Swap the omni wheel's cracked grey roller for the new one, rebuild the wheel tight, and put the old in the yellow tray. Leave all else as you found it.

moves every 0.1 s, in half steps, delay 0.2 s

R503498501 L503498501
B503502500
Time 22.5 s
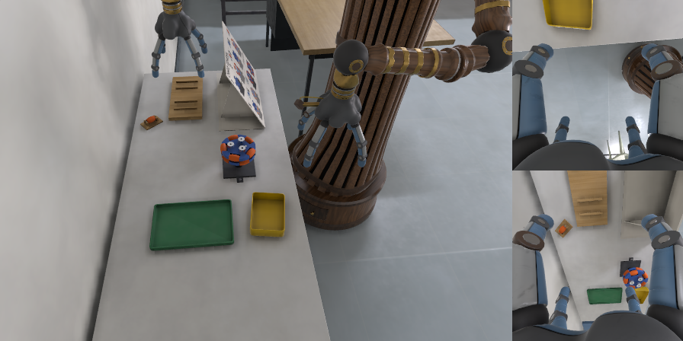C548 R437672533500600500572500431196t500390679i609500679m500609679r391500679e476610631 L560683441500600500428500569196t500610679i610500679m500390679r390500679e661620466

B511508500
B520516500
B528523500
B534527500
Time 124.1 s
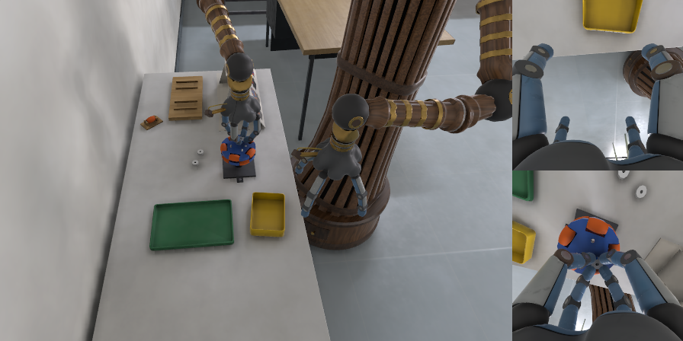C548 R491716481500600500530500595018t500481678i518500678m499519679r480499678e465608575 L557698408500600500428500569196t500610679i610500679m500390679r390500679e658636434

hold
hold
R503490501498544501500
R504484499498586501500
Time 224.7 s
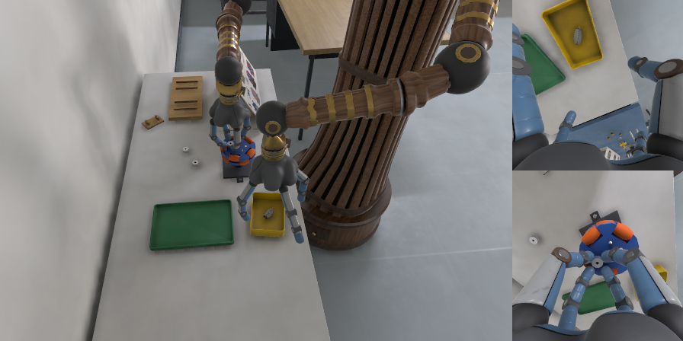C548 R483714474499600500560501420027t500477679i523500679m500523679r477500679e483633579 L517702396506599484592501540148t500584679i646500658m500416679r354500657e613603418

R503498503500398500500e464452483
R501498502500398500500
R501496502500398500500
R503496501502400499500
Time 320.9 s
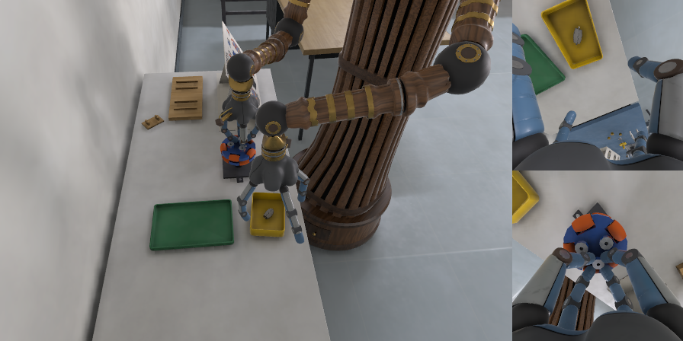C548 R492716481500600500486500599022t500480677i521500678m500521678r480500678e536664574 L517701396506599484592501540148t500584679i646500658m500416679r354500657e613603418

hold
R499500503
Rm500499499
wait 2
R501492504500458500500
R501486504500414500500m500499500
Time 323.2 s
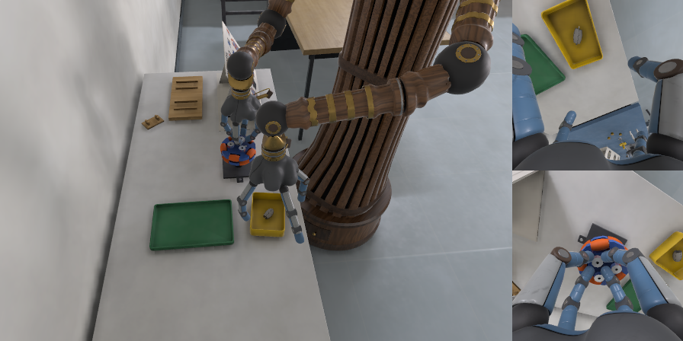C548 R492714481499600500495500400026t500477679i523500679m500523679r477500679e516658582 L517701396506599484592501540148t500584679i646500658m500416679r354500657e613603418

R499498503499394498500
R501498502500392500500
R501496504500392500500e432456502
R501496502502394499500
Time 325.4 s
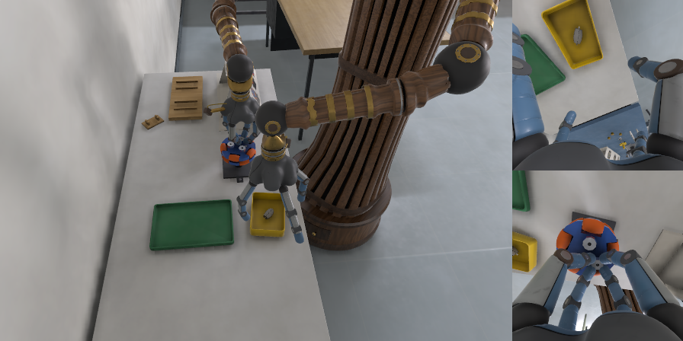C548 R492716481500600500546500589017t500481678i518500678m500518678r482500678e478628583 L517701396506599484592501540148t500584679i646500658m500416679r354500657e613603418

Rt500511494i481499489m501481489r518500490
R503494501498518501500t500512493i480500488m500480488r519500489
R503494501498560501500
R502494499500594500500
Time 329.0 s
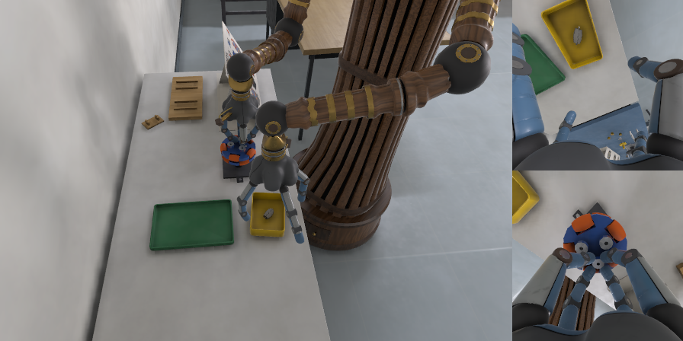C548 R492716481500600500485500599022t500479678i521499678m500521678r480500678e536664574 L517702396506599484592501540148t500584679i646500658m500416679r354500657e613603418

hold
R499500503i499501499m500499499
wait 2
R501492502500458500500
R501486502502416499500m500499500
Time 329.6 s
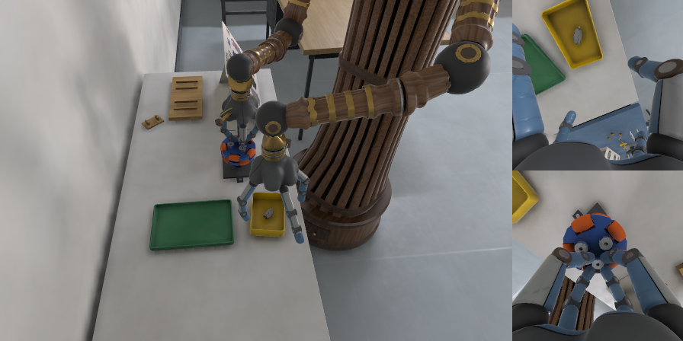C548 R492716481500600500485500599022t500479678i521500678m500521678r480500678e536664574 L517702396506599484592501540148t500584679i646500658m500416679r354500657e613603418

R501490502502404499500i500499501
R503496501500404500500t500499500i502500501m500502501r498500500
R501498502500404500500t500498501i502500501e476494505
R501498502500404500500m500503501r498500501
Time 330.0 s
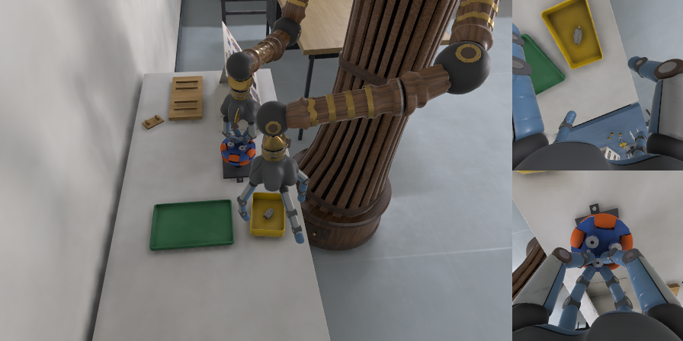C548 R492714481500600500425500567022t500479678i521500678m500520678r480500678e534664575 L517702396506599484592501540148t500584679i646500658m500416679r354500657e613603418

R499498503499404498500r498500501
R501498502499404498500i501500500
R501498502500404500500e470490505
R501498504500402500500t500499500
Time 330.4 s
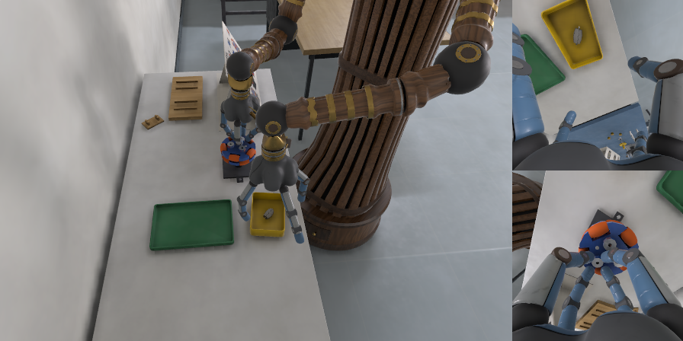C548 R492714481500600500400500498026t500477679i523500679m500523679r477500679e530663576 L517702396506599484592501540148t500584679i646500658m500416679r354500657e613603418

R500498504500400500500
R503498501501400497500
R501498502502400499500e457484505
R501498502500398500500
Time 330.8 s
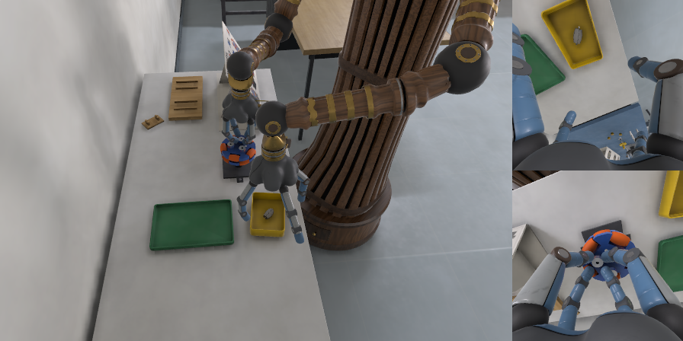C548 R492714481500600500430500429027t500477679i523500679m500523679r477500679e525661579 L517701396506599484592501540148t500584679i646500658m500416679r354500657e613603418

R501498502499396498500
R501498502499394498500e450478508
R501498502500394500500
R501498504500394500500
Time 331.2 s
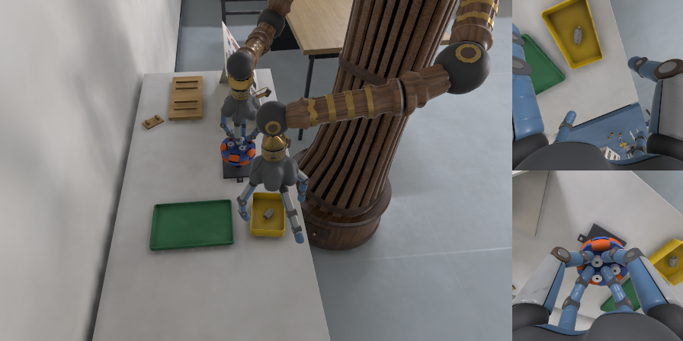C548 R492714480500600500504500400027t500477679i523500679m500523679r477500679e516658582 L517702396506599484592501540148t500584679i646500658m500416679r354500657e613603418

R501498502499394498500e438466506
R499498503499394498500
R501498502500396500500
R501498502500396500500
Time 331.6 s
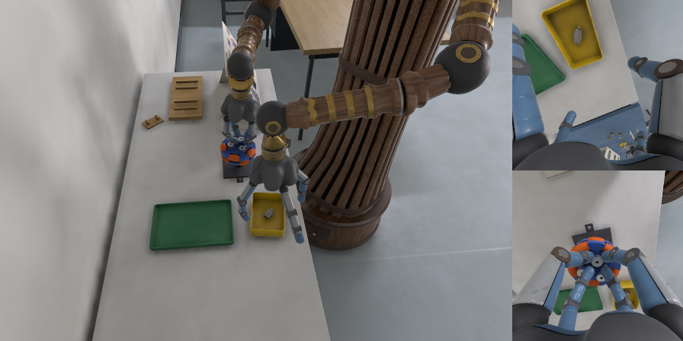C548 R492714481500600500576500435027t500477679i523500679m500523679r477500679e504651585 L517701396506599484592501540148t500584679i646500658m500416679r354500657e613603418

R501496502502394499500
R501496502501394497500
R503498501499394498500
R501502502499396498500
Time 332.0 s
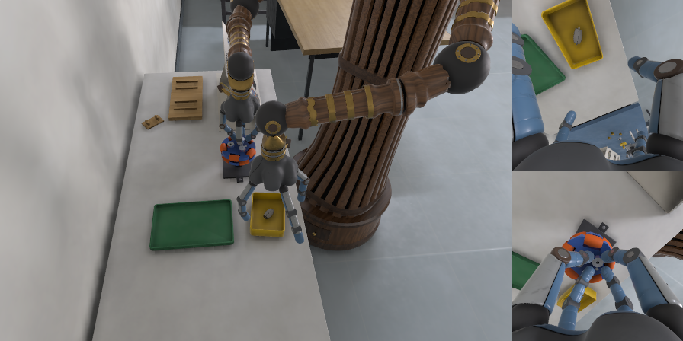C548 R492714481500600501599500512027t500476679i523500679m500523679r477500679e491642585 L517701396506599484592501540148t500584679i646500658m500416679r354500657e613603418

R501506502499400498500t500502500i498500500m500498500r503500500
R500506500499418498500t500505500i496500500m500495500r505500500
R501504502499440498500i496500500e472466487
R503500501499468498500t500502500i498500500m500498500r502500500
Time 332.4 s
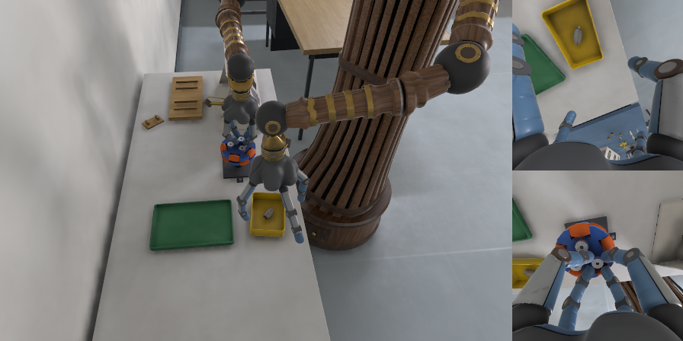C548 R492716481500600501565500576023t500479679i522500679m500521679r479500679e481632584 L517701396506599484592501540148t500584679i646500658m500416679r354500657e613603418

Rt500503498i494500497m500494497r507500497
R501498502t500508495i487500493m500486492r514500492
Rt500509494i485500491m500485491r515500491
R501496502498508501500i487500492
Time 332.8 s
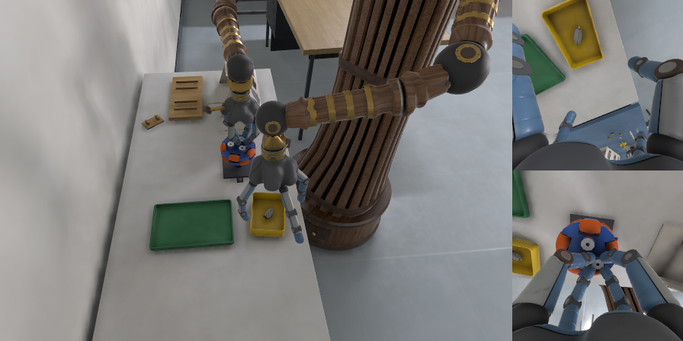C548 R492716481500600500553499585018t500481678i519500678m500519678r482500679e479629583 L517702396506599484592501540148t500584679i646500658m500416679r354500657e613603418

R501496502498546501500i487500493m501487493
R501496502500586500500t500508496
R503496501501604502500i486500493m500486492
R503496501501606502500t500510495i484500491m500484491r516499491
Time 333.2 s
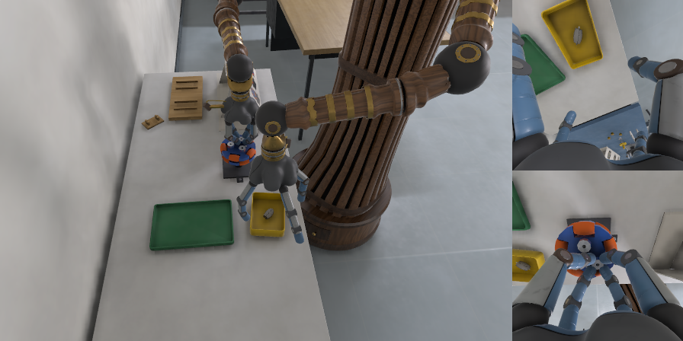C548 R492716481501600500579500561017t500481677i519500678m500518678r482501678e483635585 L517701396506599484592501540148t500584679i646500658m500416679r354500657e613603418

R501496502500606500500t500512493i482501489m499482489r518499489
R501496502500606500500i481501489m499481489r519499489
R503496501501606502500
R503496501501606502500
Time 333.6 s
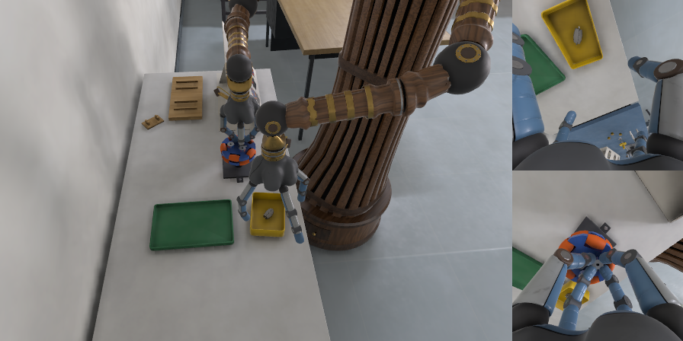C548 R492716481501600500599499483017t500482677i519500678m500518678r482500678e496646586 L517701396506599484592501540148t500584679i646500658m500416679r354500657e613603418

R503496501501604502500
R503496501501604502500e547526483
R503496501501606502500
R503496501501606502500
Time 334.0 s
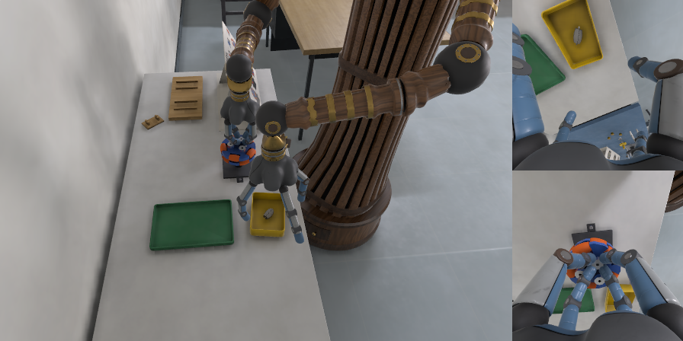C548 R492716481500600500555500416017t500482677i519500678m500518678r482500678e509654584 L517701396506599484592501540148t500584679i646500658m500416679r354500657e613603418

R503494501500604500500
R503494501500604500500e534514483
R503496501501604502500
R503494501501602502500
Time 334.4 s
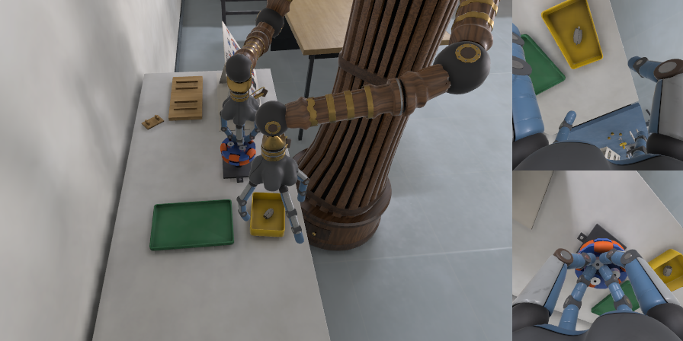C548 R492716481501600500476500403017t500482677i518500678m500518678r482500678e520660581 L517702396506599484592501539148t500584679i646500658m500416679r354500657e613603418

R503494501501600502500e520506486
R503496501499600503500
R503494501498600501500
R503494501500600500500
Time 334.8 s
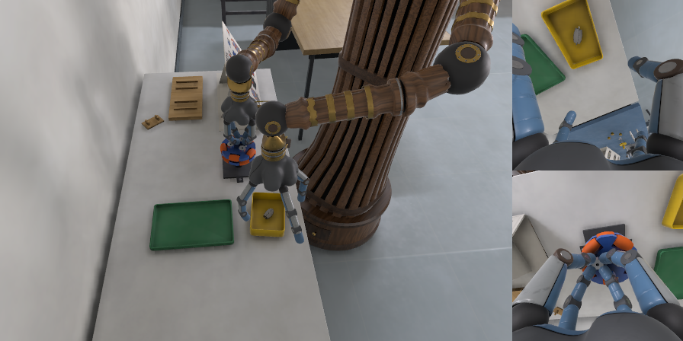C548 R491716481500600501419500441017t500482677i518500678m500518678r482500678e526661579 L517702396506599484592501540148t500584679i646500658m500416679r354500657e613603418

R503496501500598500500e508500486
R503494501501596502500
R503494501501596502500
R503496501498596501500
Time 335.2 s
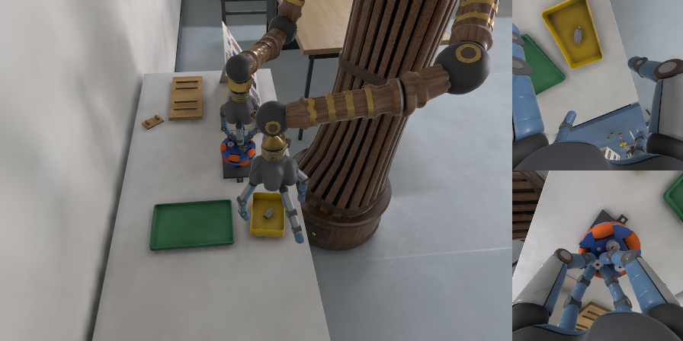C548 R492716481500600501403500523017t500482677i518500678m500518678r482500678e532663576 L517701396506599484592501540148t500584679i646500658m500416679r354500657e613603418

R503494501498596501500
R503494501500596500500e501498491
R502496499501592502500i481503489m496481489r519497489
R500496500501576502500t500510495i484505491m494484491r515495491
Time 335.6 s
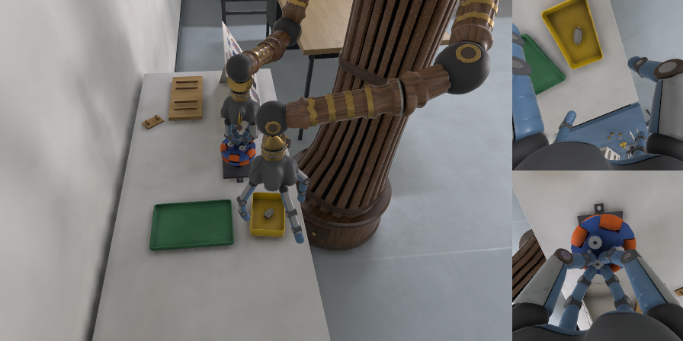C548 R492716481501600500445500583017t500482677i519497678m503518678r483503678e535664575 L517701396506599484592501540148t500584679i646500658m500416679r354500657e613603418

R501494502498556501500t500508496i486506492m493486492r513493493
R501494502498530501500t500510495i484507491m493484491r515492491
R501496502500510500500t501512493i482508489m492482489r517491489
Rt501513492i481509488m491481488r519490488
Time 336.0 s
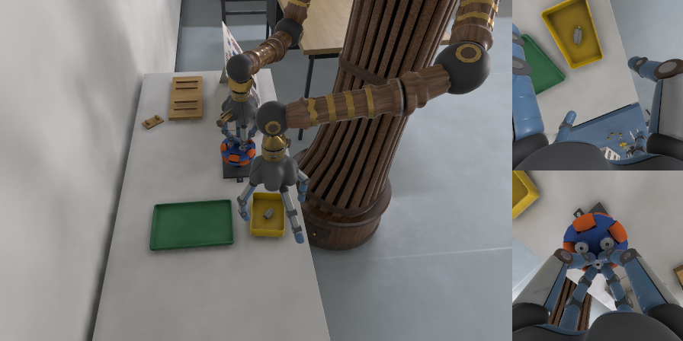C548 R492716481500600500484500599018t500481678i519496678m504518678r483504678e537664574 L517702396506599484592501540148t500584679i646500658m500416679r354500657e613603418

Rm490481488
Rt501513493i482510489r519489488
hold
R503492501t501513493i482511489m489481488r519488488
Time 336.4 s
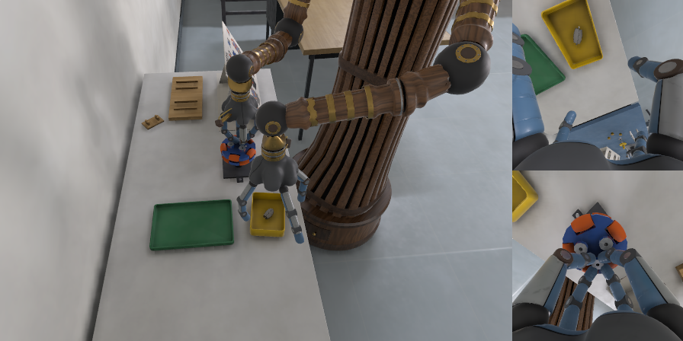C548 R492716481500600500484500599017t500481678i518496677m504518678r483504678e537664574 L517702396506599484592501540148t500584679i646500658m500416679r354500657e613603418

hold
Rt501513493i482512489m488481488r519487488
hold
hold
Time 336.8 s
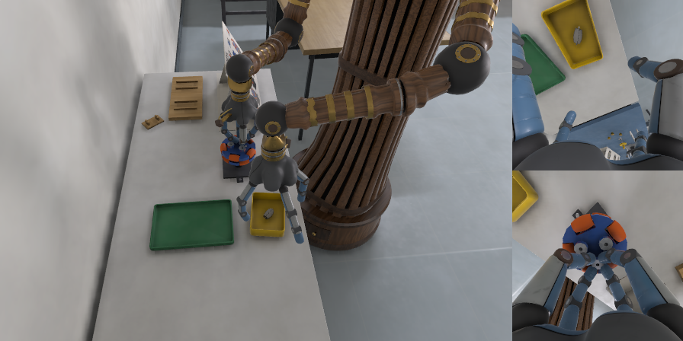C548 R492716481500600500484500599017t500481678i518498677m502518678r482503678e537664574 L517702396506599484592501539148t500584679i646500658m500416679r354500657e613603418

Rt501509495i487507493m495486492r515493492
Rt500503499i496502498m498496498r504498498
Rt500499500i501500500m501500500r500501500
Rt500499500i501500500m500501500r499500500
Rt500498499i501500499m500501499r498500499
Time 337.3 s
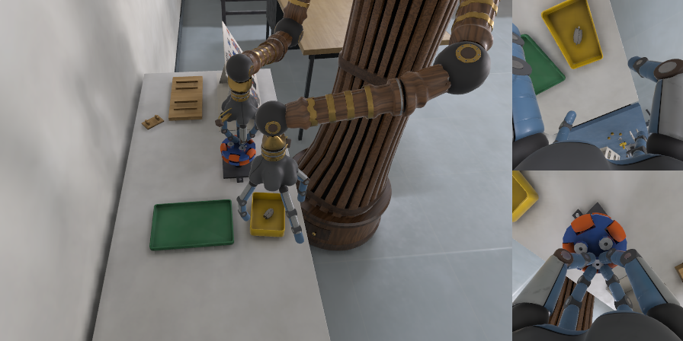C548 R492716481500600500484500599019t500481678i519498678m502519678r481502678e536664574 L517701396506599484592501540148t500584679i646500658m500416679r354500657e613603418

Rt500497499i502500499m499502499r498500499
Rt500497500i503500499m499503499r497500500
hold
Rm499503500r497499500
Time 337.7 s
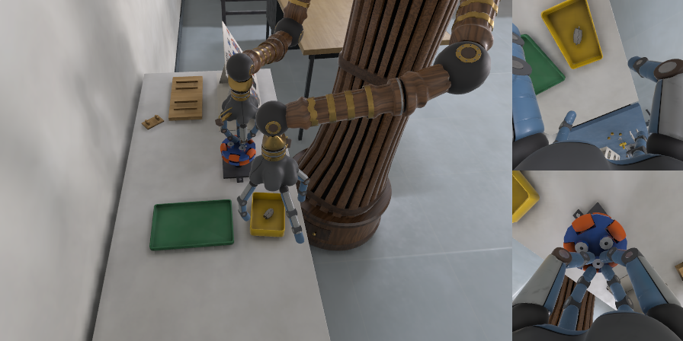C548 R492716481500600500485500599024t500478677i521498677m503521678r479503678e536664574 L517701396506599484592501540148t500584679i646500658m500416679r354500657e613603418

Rt500499500i502501501m499502501r497498500
Rt500498501m499502501
Rm499501501r498499501
Ri501501501
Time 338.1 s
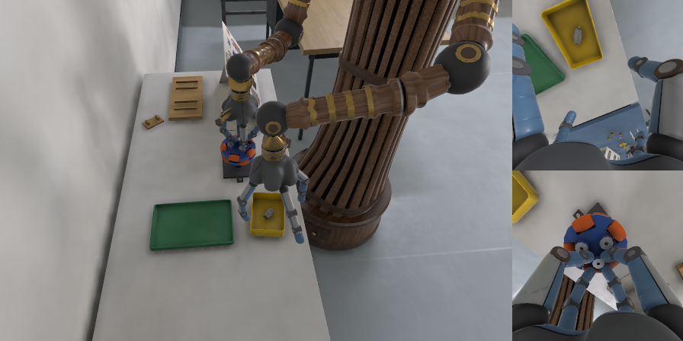C548 R492716481500600500485500599029t500476678i524498677m501524678r476501678e536664574 L517702396506599484592501540148t500584679i646500658m500416679r354500657e613603418

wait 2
R501500502t500498501
R501502502
hold
Rt500497501
hold
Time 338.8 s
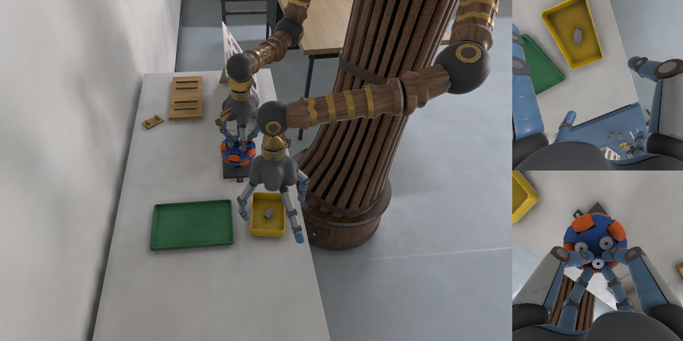C548 R492716481500600500485500599030t500476678i525499679m501525679r475501679e536664574 L517701396506599484592501540148t500584679i646500658m500416679r354500657e613603418

hold
R501490502
R501472502t500496502
R489462506500490500500t500495501i502500500m500502500r498500500
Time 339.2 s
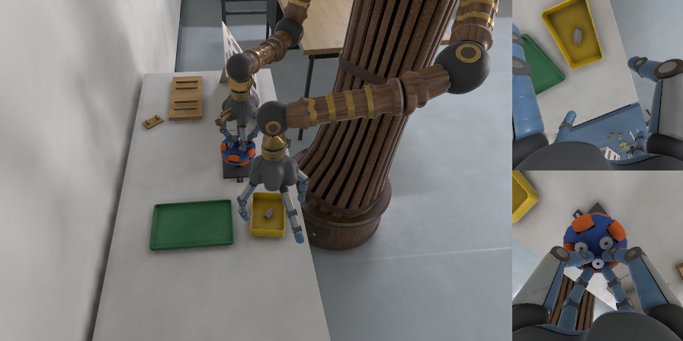C548 R492715481500600500485500599031t500475678i525499679m501525679r475501679e536664574 L517702396506599484592501540148t500584679i646500658m500416679r354500657e613603418

R473462514500476500500t500499500i501500500m500501500r499499500
R450470525500458500500t500497499i505500500m499505500r495499500
R428478535500438500500e453486507
R415484542500426500500t500497500i505500500m500505500r495500500e445484512
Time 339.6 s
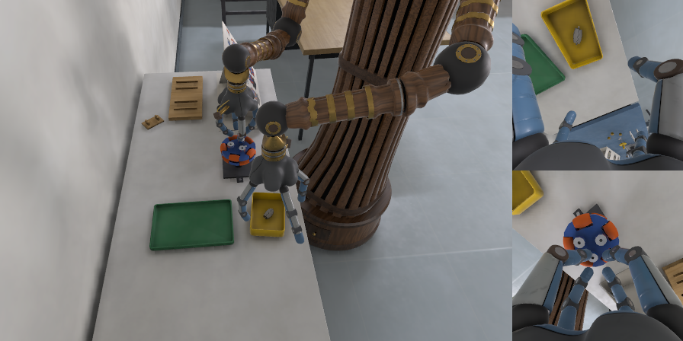C548 R486708483500600500467500594036t500471679i527499679m500527679r473500679e533663574 L517701396506599484592501540148t500584679i646500658m500416679r354500657e613603418

R410484546500424500500t500495500i506501500m500506500r494500500
R410484544500422500500t500497500i503501500m500503500r497500500
R413484543500424500500t500494500i507500500m500507500r493500500
R420484538500430500500t500498500i503500500m500503500r497500500
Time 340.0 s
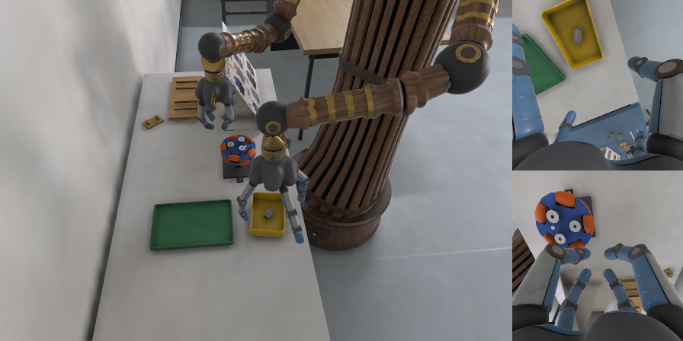C548 R466704493500600500420500560047t500466679i533500678m500533679r467500679e522660578 L517702396506599484592501540148t500584679i646500658m500416679r354500657e613603418

R440488529500446500500t500495500i506500500m500506500r494500500
R463492520501466502500
R483494511501484502500r497500500
hold
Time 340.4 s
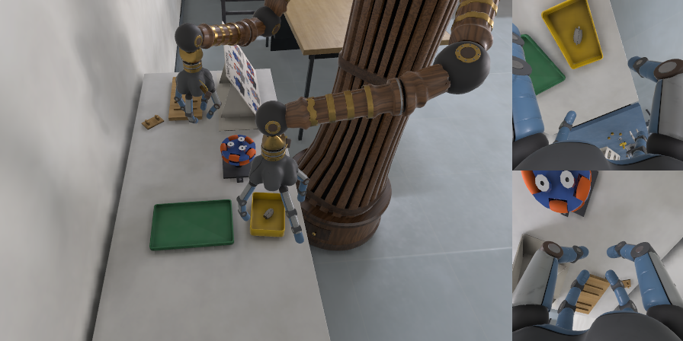C548 R453702499500600500403500524056t500462679i538500678m500538679r462500679e515657580 L517701396506599484592501540148t500584679i646500658m500416679r354500657e613603418

R503498501500500500500
hold
R503498501
hold
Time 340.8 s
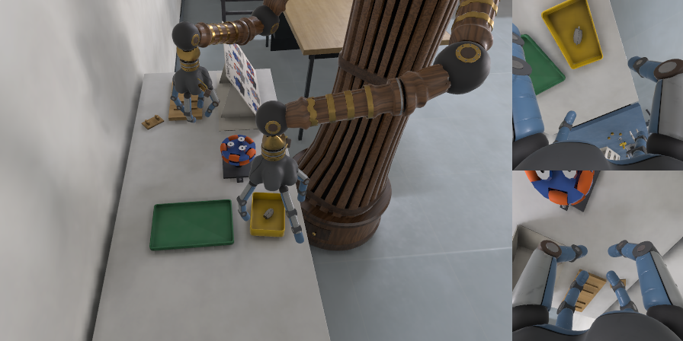C548 R451702500500600500402500520060t500460679i540500679m500540679r460500679e513656581 L517701396506599484592501540148t500584679i646500658m500416679r354500657e613603418

hold
hold
hold
R503498501
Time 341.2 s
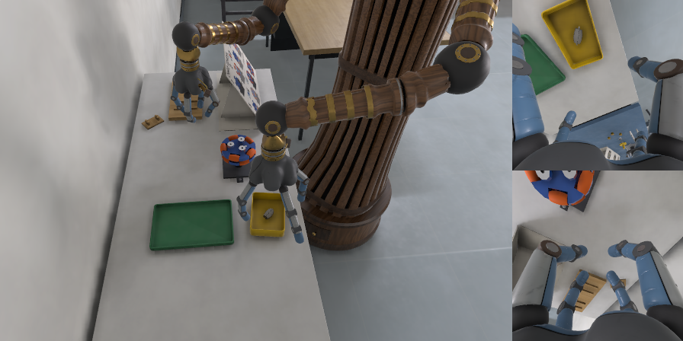C548 R451702500500600500402500520060t500460679i540500679m500540679r460500679e513656581 L517701396506599484592501540148t500584679i646500658m500416679r354500657e613603418

hold
hold
hold
hold
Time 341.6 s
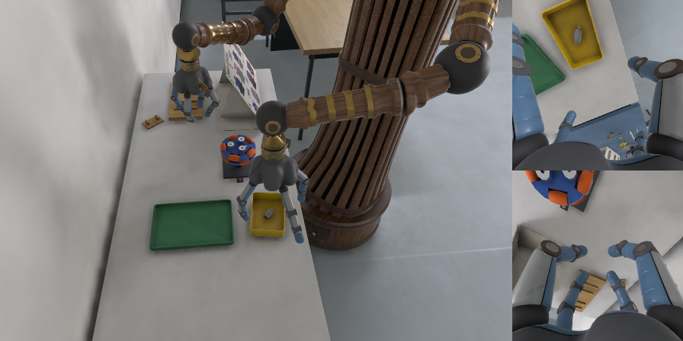C548 R451702500500600500402500520060t500460679i540500679m500540679r460500679e514656581 L517701396506599484592501540148t500584679i646500658m500416679r354500657e613603418

done
